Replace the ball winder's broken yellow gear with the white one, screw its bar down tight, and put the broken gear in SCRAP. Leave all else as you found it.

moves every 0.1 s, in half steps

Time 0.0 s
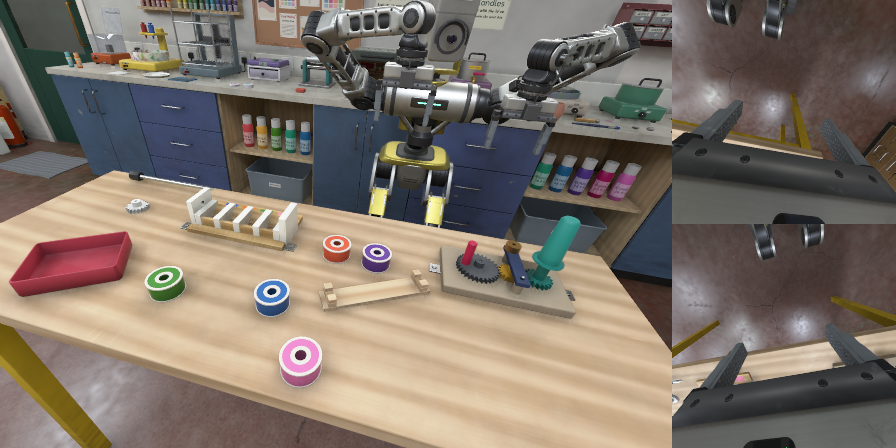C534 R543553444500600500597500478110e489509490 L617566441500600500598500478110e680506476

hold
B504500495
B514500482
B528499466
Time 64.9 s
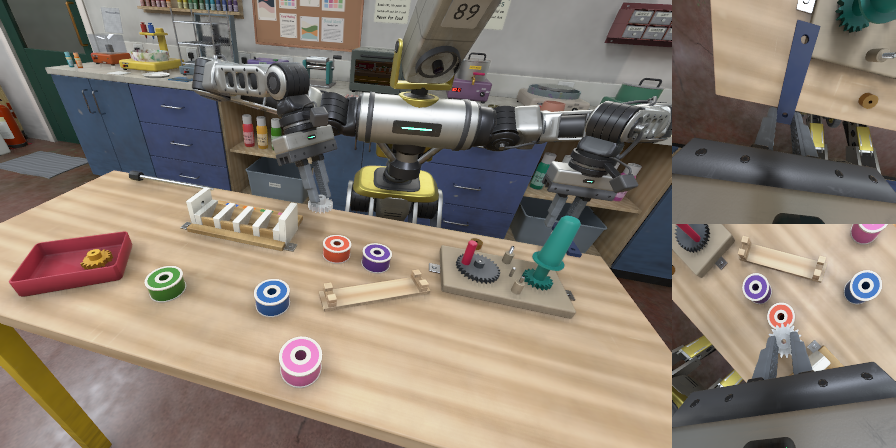C534 R499574377531590470430501429018e428534445 L621586382500600500403500526021e679540424

R607496469498484498500e547438413
R607498469498482500500e556444412
R609498470498482500500e564452413
R609498470498484498500e571460416
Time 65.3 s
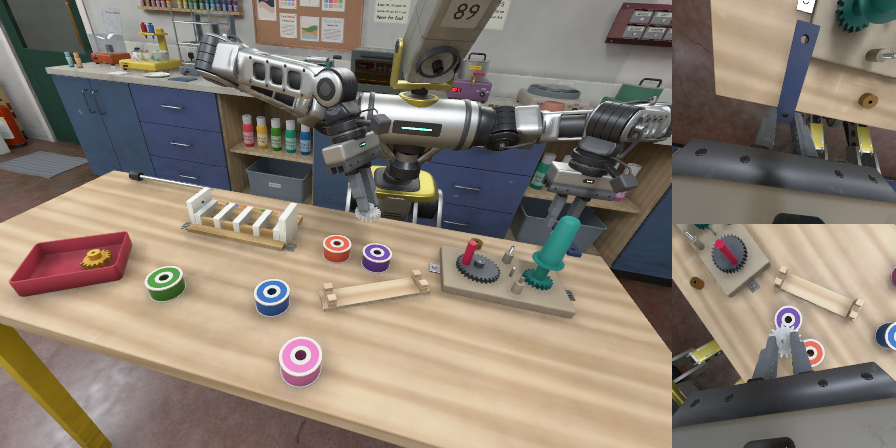C534 R522574371534590474439500421018e440522426 L621586382500600500403500526021e679540424

R609496470498484498500e575468421
R609496470498482498500e580476426
R607498469498482498500
R607498469498482500500
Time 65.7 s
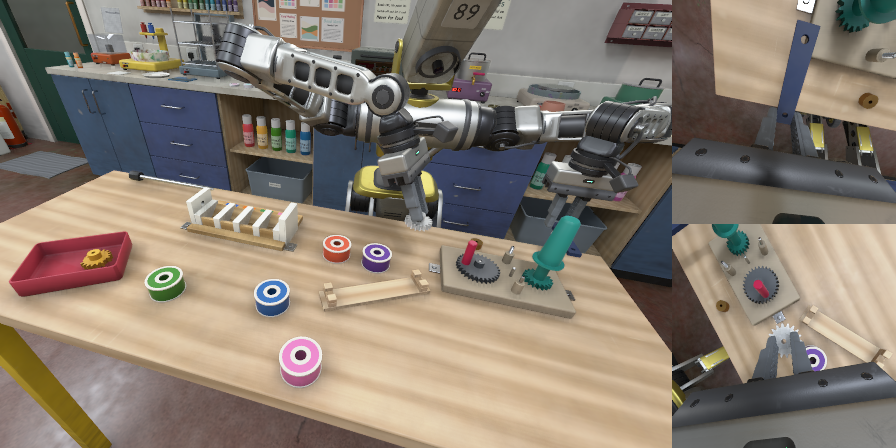C534 R545574365538590478450500413018e457516410 L621586382500600500403500526021e679540424

R608498472500484500500
R606498473500484498500
R592498475498486498500
R575498479498488498500
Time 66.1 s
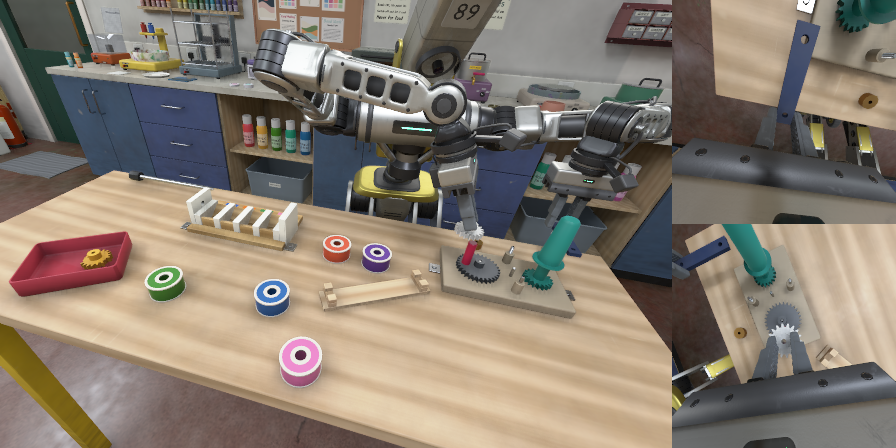C534 R566574360540590483460501408018e476517398 L621586382500600500403500526021e679540424

R554498485498490500500
R538502489498492500500
R536506488e534502490
R538514489e537504491
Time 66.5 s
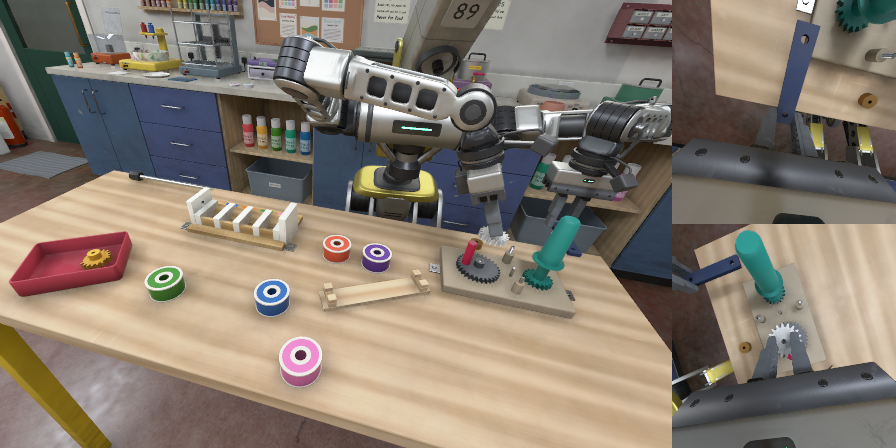C534 R575575357541590484464500407018e485519394 L621586382500600500403500526021e679540424

R534518490e534508490
R525522493e525510491
R525534493
R527546491
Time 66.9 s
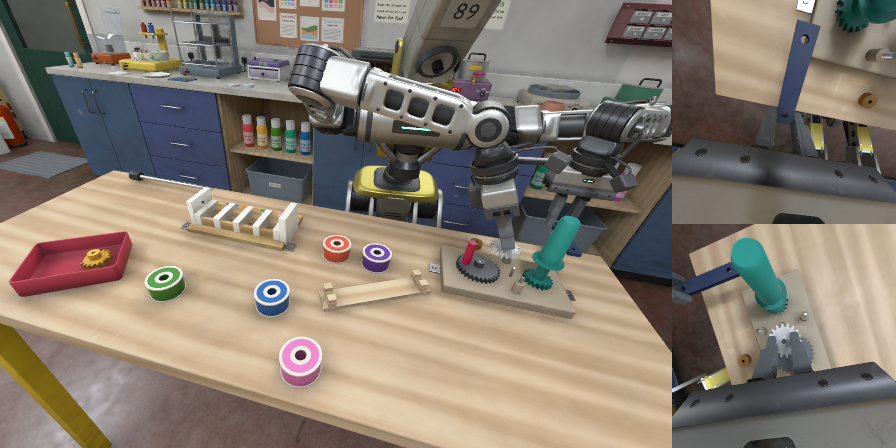C534 R582581356541590484464500407018e492521392 L621586382500600500403500526021e679540424

R529540492
R525526493
R521514495500500500500
R517506496
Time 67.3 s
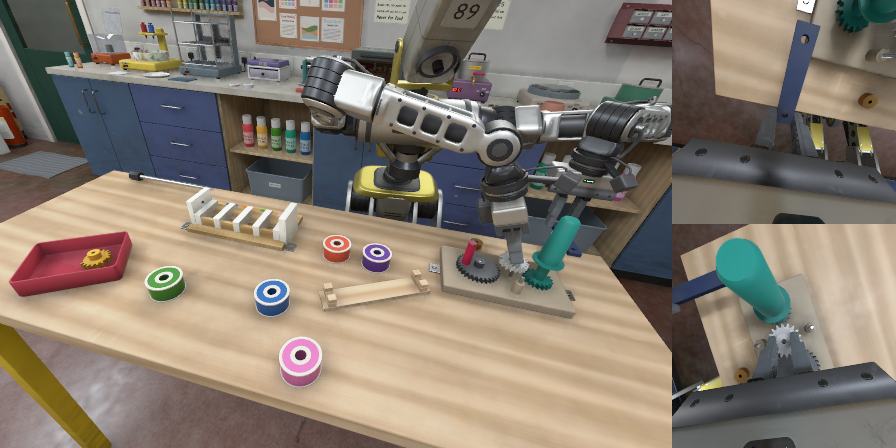C534 R587586354541590485464500407018e498525390 L621586382500600500403500526021e679540424

R510502499
hold
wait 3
R500504498
R501510496
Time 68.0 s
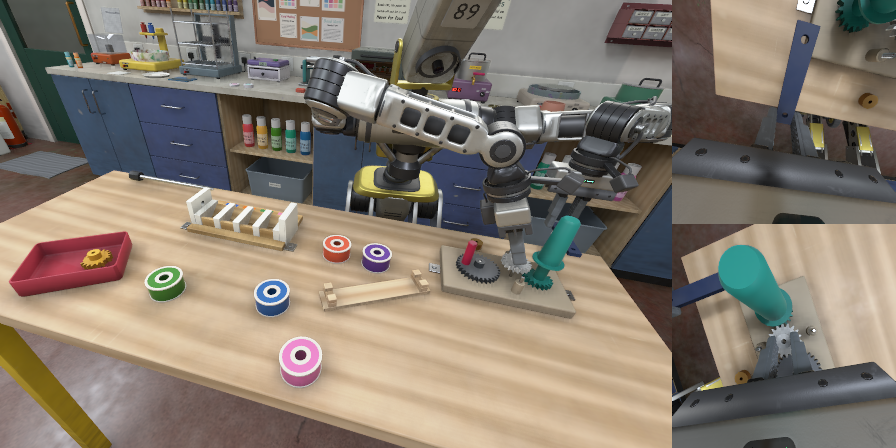C534 R588587354541590484464500407018e499526390 L621586382500600500403500526021e679540424

R500516498
R500518500
R500520500
R500518500
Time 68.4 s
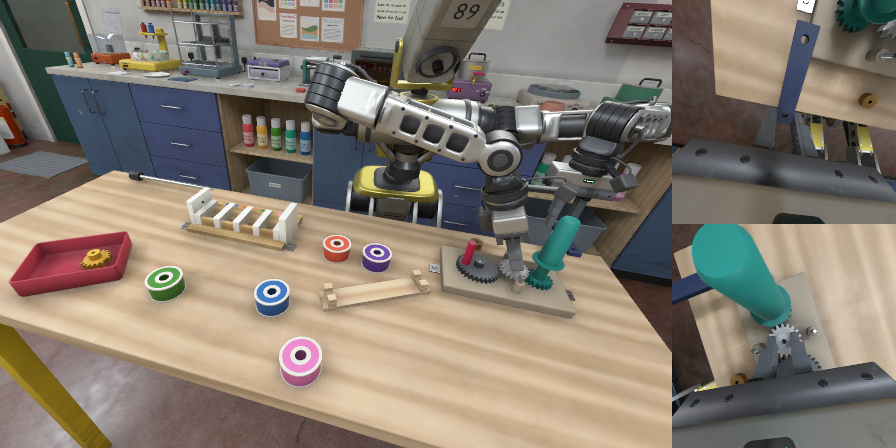C534 R588591354541590485464500407018e500527389 L621586382500600500403500526021e679540424

R500516500
R500514500
R500508500
hold
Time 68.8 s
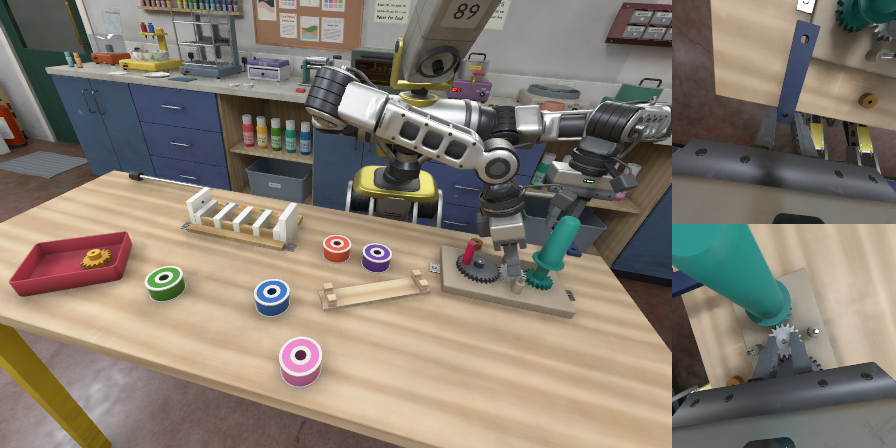C534 R588593354541590485464500407018e500528389 L621586382500600500403500526021e679540424

hold
R500502500500500500516
hold
hold
hold
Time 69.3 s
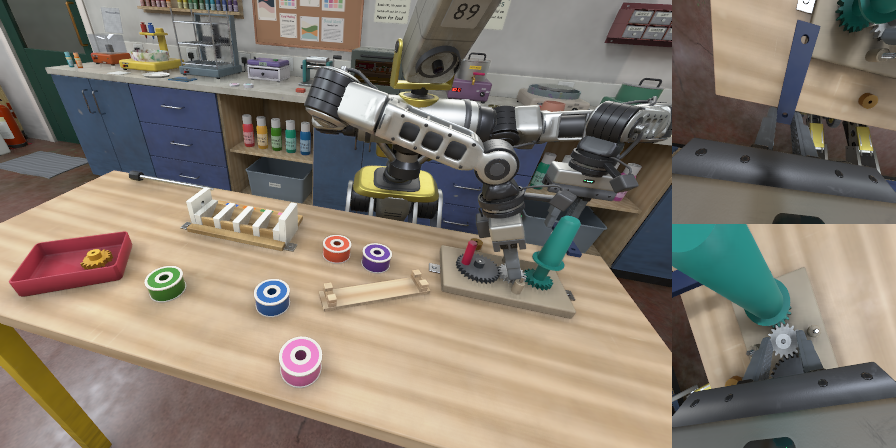C534 R588594354541590485464500407034e500529389 L621586382500600500403500526021e679540424

R498490502
R492476503
R481460504 L492498503
R471448506 L477496507e494492485
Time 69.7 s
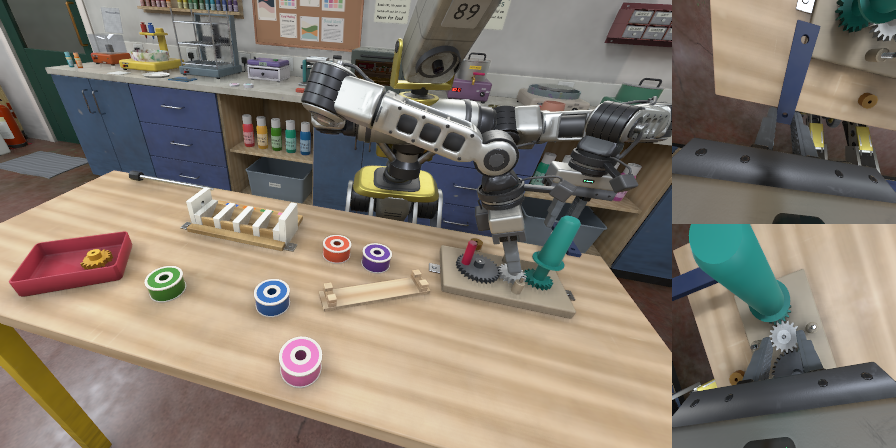C534 R586589354541590484464500407034e497526390 L621586382500600500403500526021e679540424

R458442511 L456494511e483474472
R442440513 L433492518
R424454514 L419488518
R409476517 L414490511
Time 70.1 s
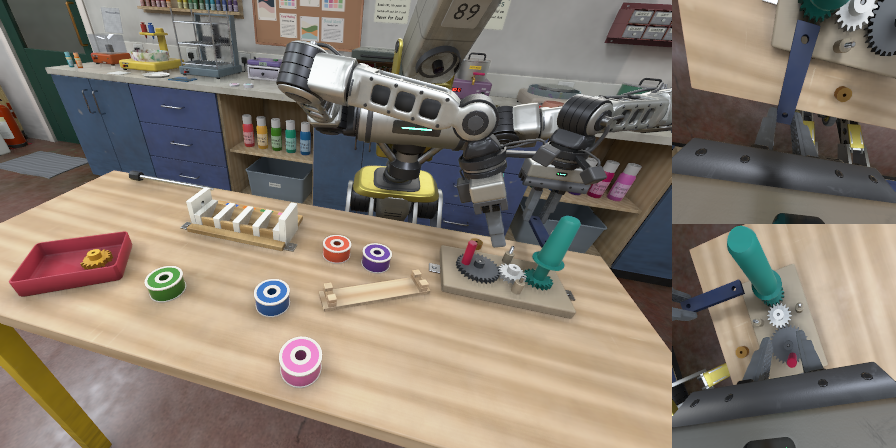C534 R573577357541590484464500407034e485520394 L607584385501600500403501526021e673530415

R401494520e409492533 L421494490
R399500519 L436500462
R399500519 L455504442
R397500517 L470508432e461496457
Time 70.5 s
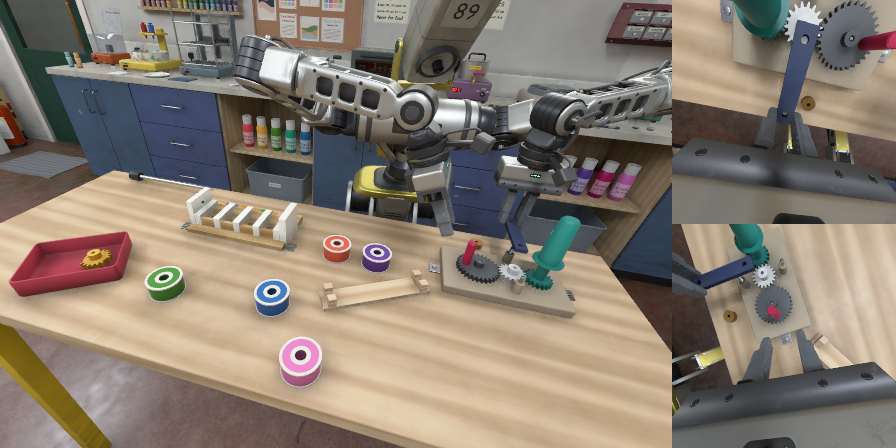C534 R551576361542590484464500407034e464520402 L593584378500600500403500526021e660520403

R403492518 L482508437
R413480517 L488506452
R432472513 L492504469
R455470508 L497506479
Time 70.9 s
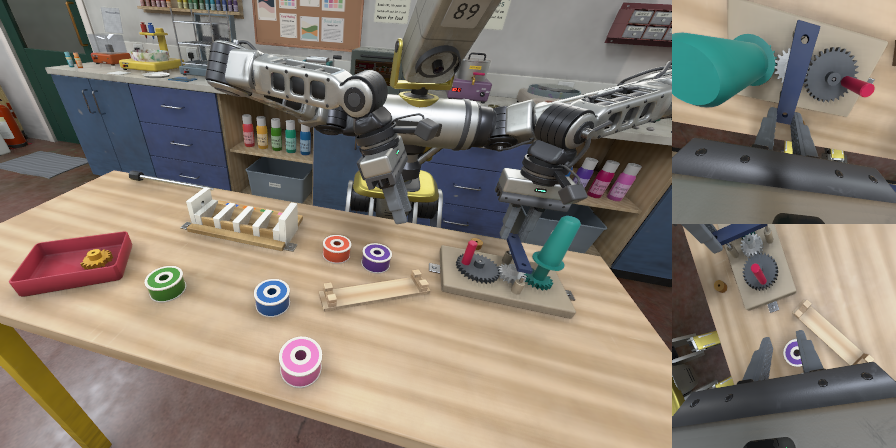C534 R532572365542590484464500407034e449523412 L590586368500600500403500526021e655520398

R477478503 L498504486
R492490499 L499502494
hold
hold
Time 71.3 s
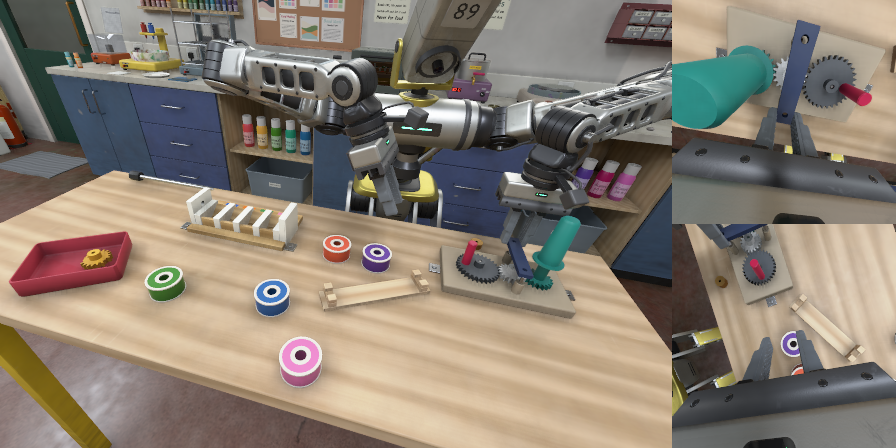C534 R529569365541590484464500407034e447523414 L590586366500600500403500526021e654520397

hold
hold
L502504498
L504510499
L504516499
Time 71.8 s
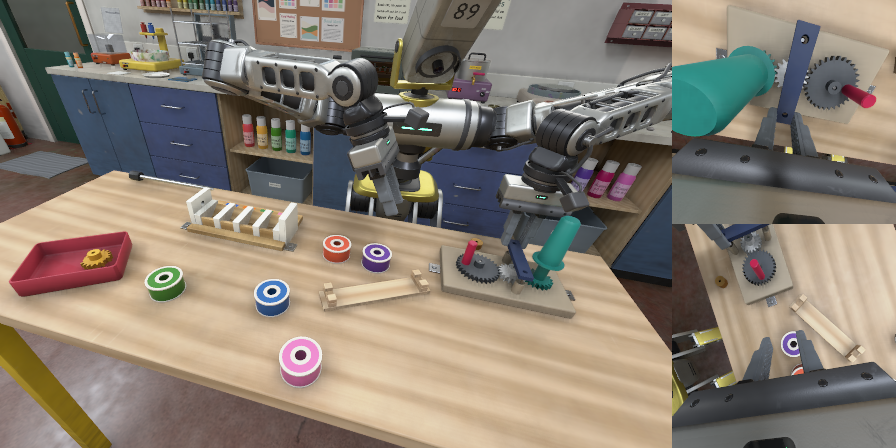C534 R530569365541590484464500407034e447523414 L590588366500600500403500526021e654521397

L502518500
L500516500
L500514500
hold
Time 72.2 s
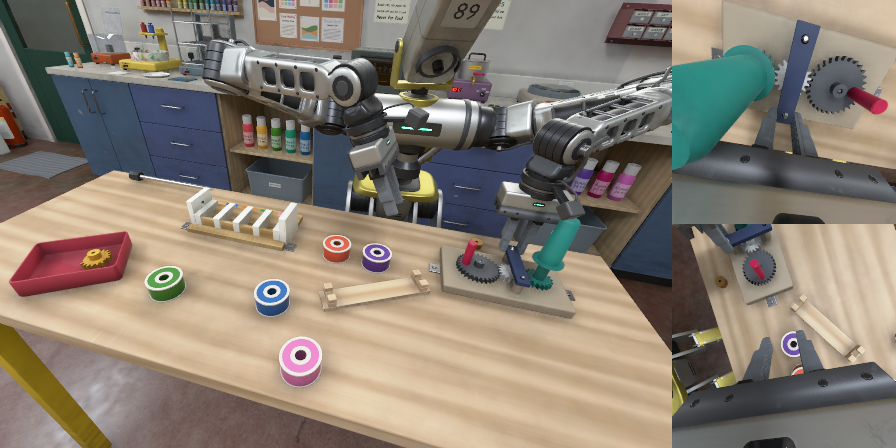C534 R530569365541590484464500407034e447523414 L590591366500600500403500526021e654522396

hold
hold
L500500500500498500515
hold
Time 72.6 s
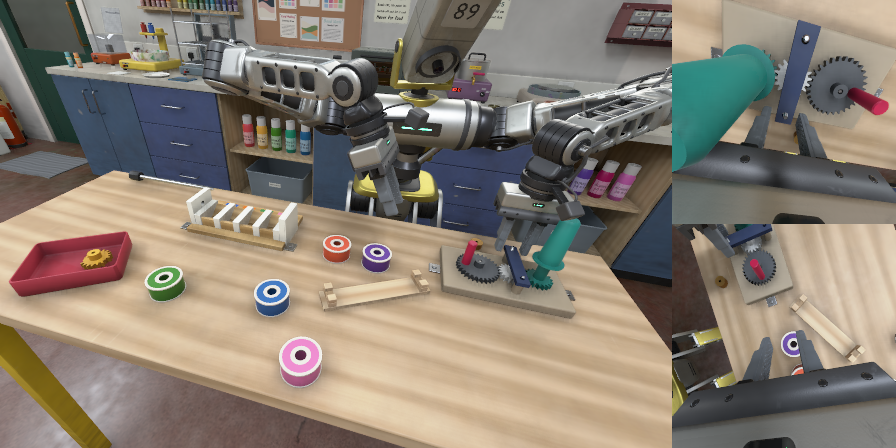C534 R530569365541590484464500407034e447523414 L590591366500600500403500525036e654522396

hold
hold
L498492500500494500500
L498480504500482500500
L495472509500472500500
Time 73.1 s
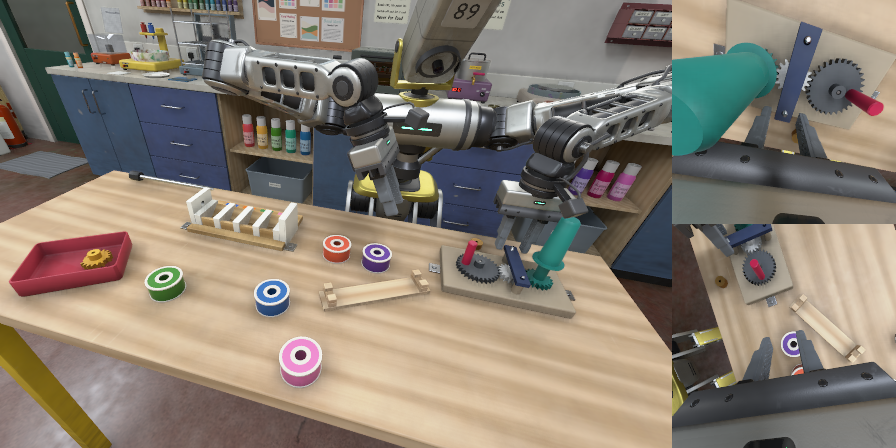C534 R530569365541590485464500407034e447523414 L590589366500600500402500519036e654521396

L492474519500464500500
L491484525500456500504
L490492527500450500500
L486498528500450500500e495488505
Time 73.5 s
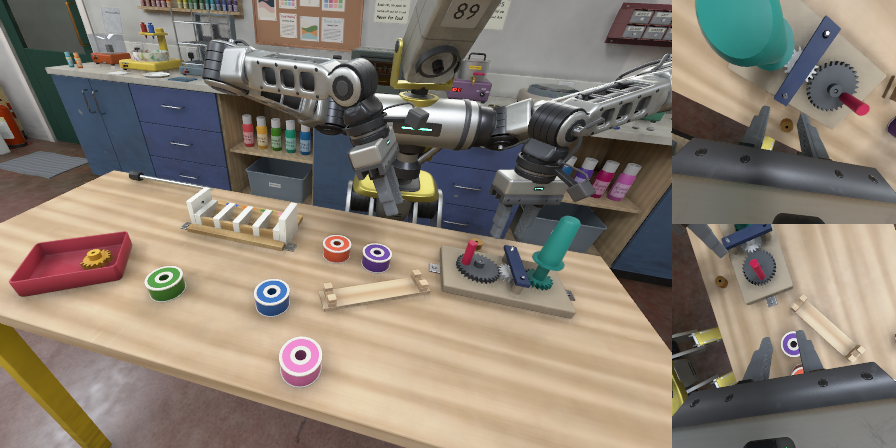C534 R530569365541590485464500407034e447523414 L588585371500600500401500487040e653517399

Re501492504 L484500534500450500500
L485502536502452500500
L488502531500452500500
R500500500 L489508525500464500500
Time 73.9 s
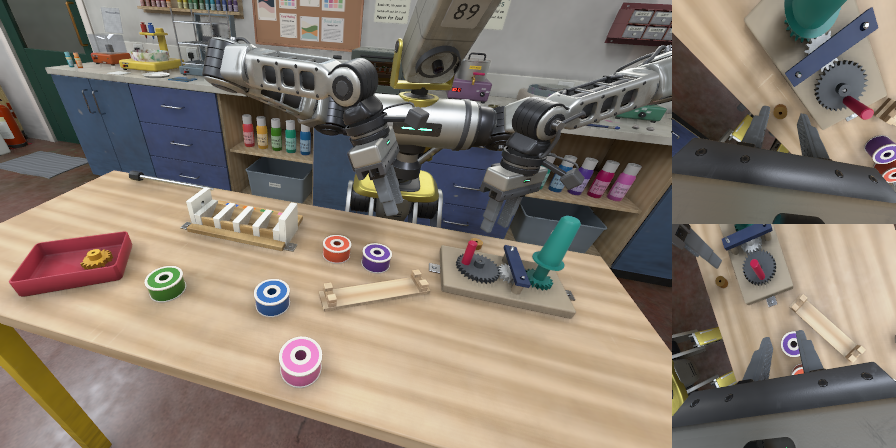C534 R530569365541590485464500407034e448522415 L585586378500600500412500452040e652513400

L489518527500482500500
L489522525
L492520517
L497512508
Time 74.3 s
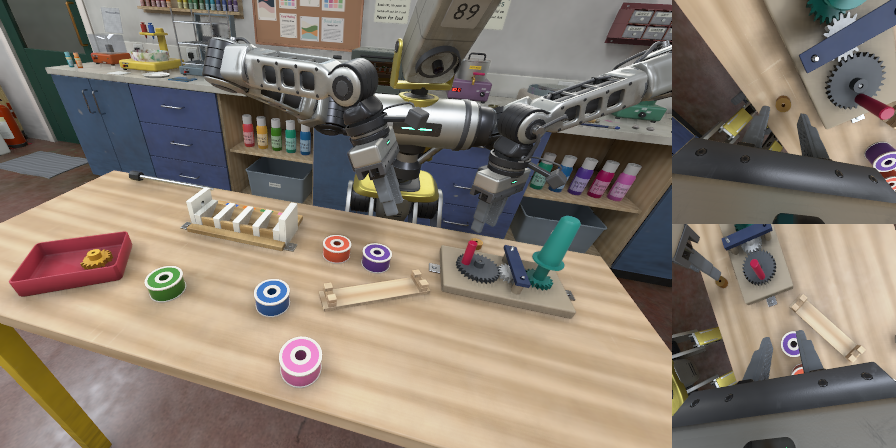C534 R530569365541590485464500407034e448522415 L583590383500600500416500445040e649512399

L499506504
hold
L500500500
hold
hold
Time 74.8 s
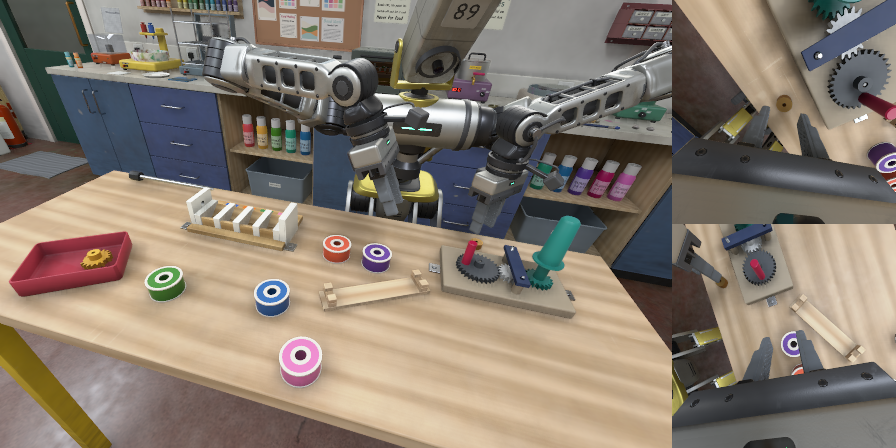C534 R530569365541590484464500407034e448522415 L583590383500600500416500445040e649512399

L500512500500498500500
L498526500500494500500
L498534500502492500500
L498534500500492500500
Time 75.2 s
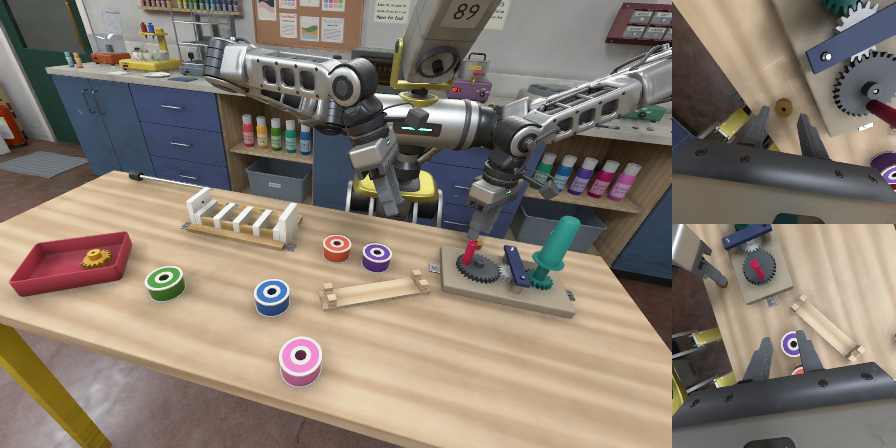C534 R530569365541590484464500407034e448522415 L582596383500600500419500442040e648513397

L500532500500494500500
L500526500
L500520500
L500514502
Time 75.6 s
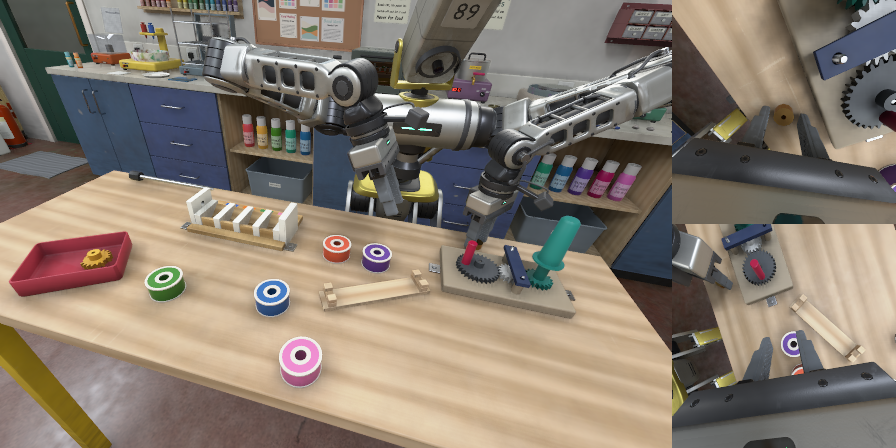C534 R530569365541590484464500407034e448522415 L582601383500600500420501440040e646515395

L500508500
hold
hold
L500500500500500500460
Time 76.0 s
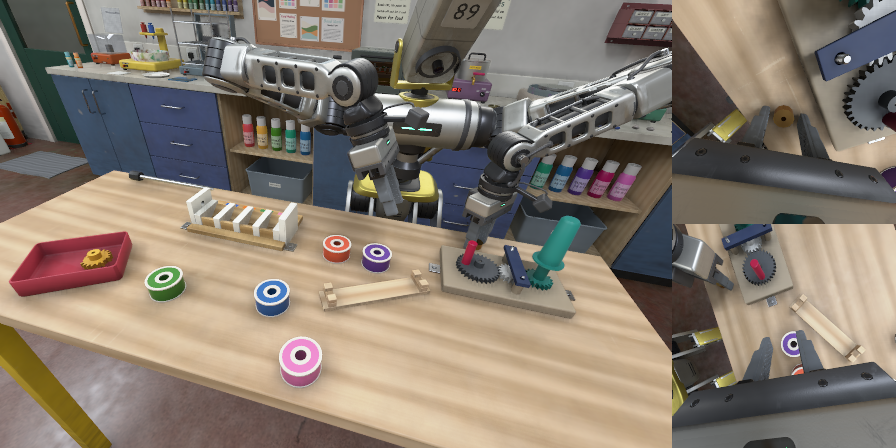C534 R530569365541590484464500407034e448522415 L582602383500600500420500440040e646515394

hold
hold
hold
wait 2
L500484498500490500500
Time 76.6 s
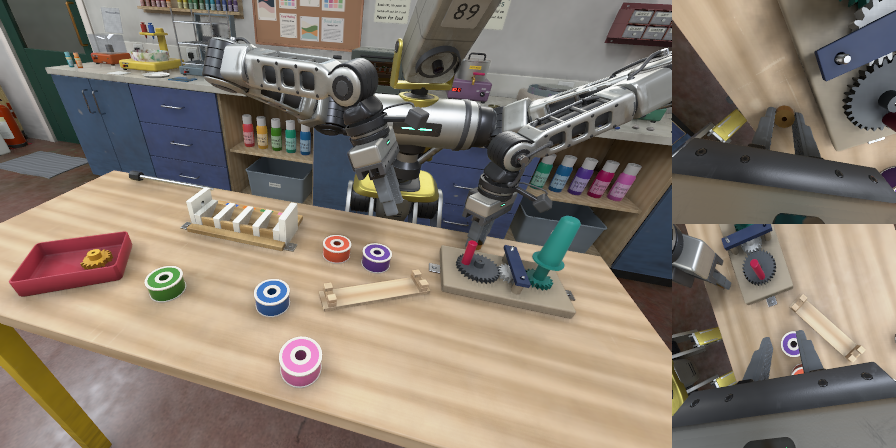C534 R530569365541590485464500407034e448522415 L582602383500600500420501440025e646515394

L501466496500480500500
L503444492500466500500
L506428487500452500500e516480530
L510432469500444500500e520496521
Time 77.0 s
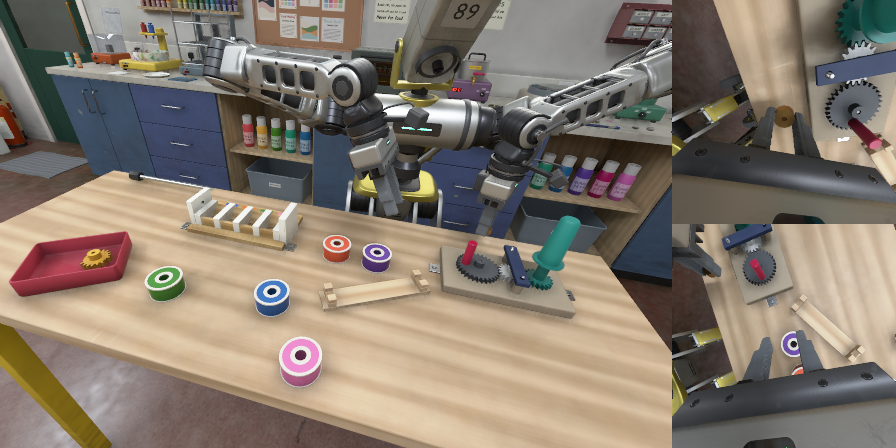C534 R530569365541590484464500407034e448522415 L583589381500600500441500419025e649511399

L516450452500442500500e517508508
L522474438500446500500e510508499
L524492437500452500500
L520502450500464500500
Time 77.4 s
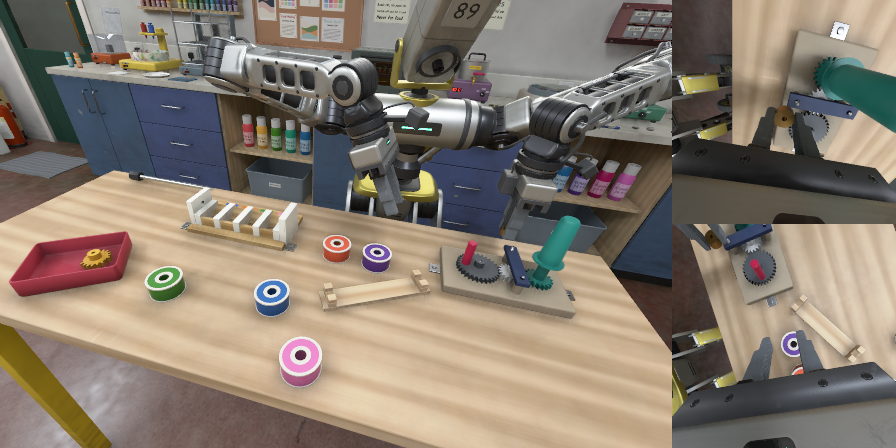C534 R530569365541590484464500407034e448522415 L588584368500600501477501403025e651512400

L512504467498476500500
L507508481498488500500
L503512490
L501510496
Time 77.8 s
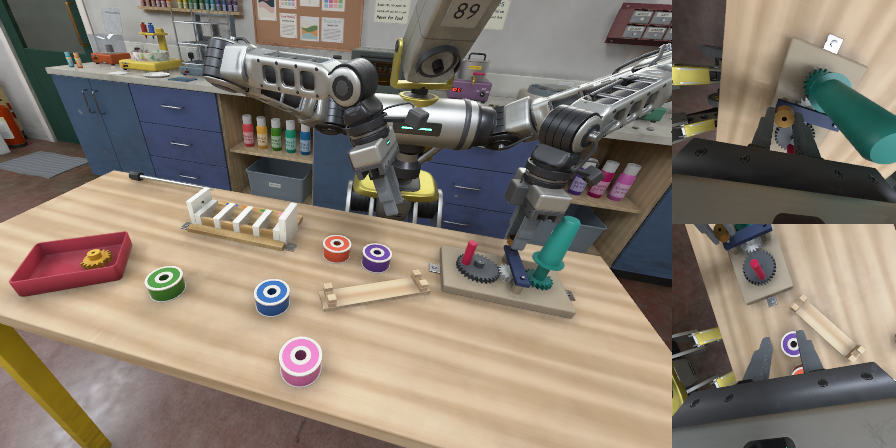C534 R530569365541590485464500407034e448522415 L589586364500600500484500401025e651513399

hold
hold
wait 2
L500504500
L500508500
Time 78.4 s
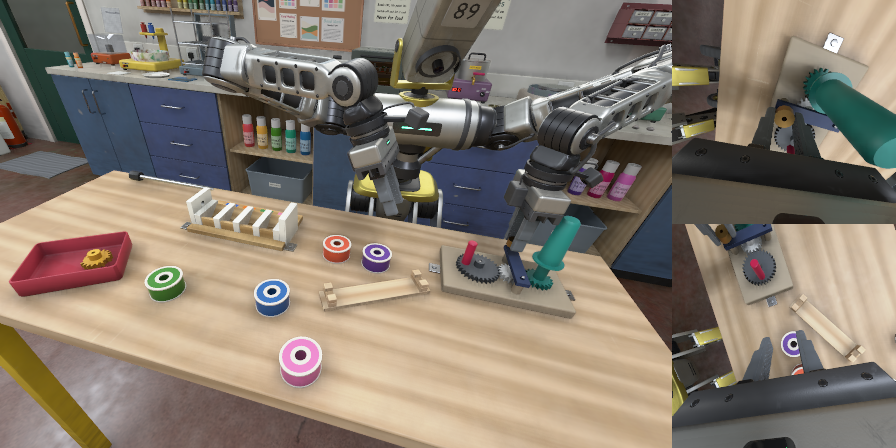C534 R530569365541590484464500407034e447522415 L589587364500600500484500401025e650513399

L500510500
L500510502
hold
L500502500
L500502500500500500500
hold
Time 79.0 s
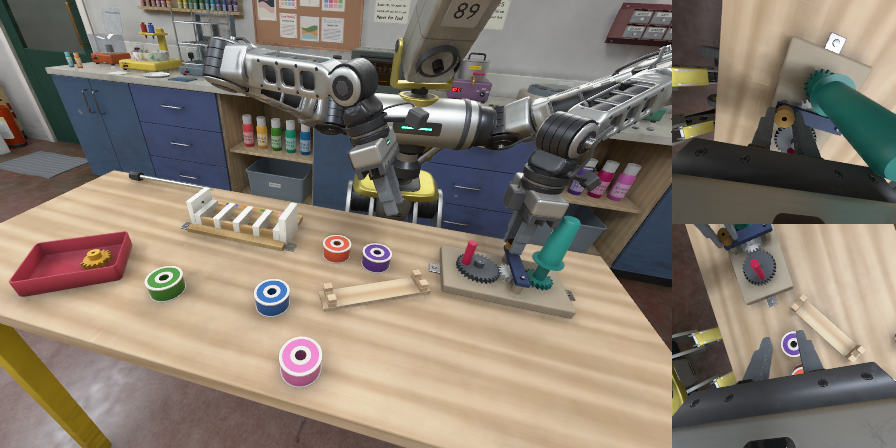C534 R530569365541590484464500407034e447522415 L589588364500600500484500401025e650514398

L500502500500508500500
L500502500500546500500
L500502502500588500500
L500502500500608500500
